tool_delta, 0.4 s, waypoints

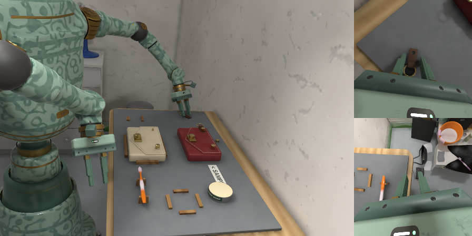R -156 510 653, 26 84 -49, -88 0 -47, 27. L 121 605 1402, 36 87 -34, -68 0 -73, 36. Base. Camera 1396, 5 41 91, 99 -12 0

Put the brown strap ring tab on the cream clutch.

R500500500 L498500503500500500500 B500500500
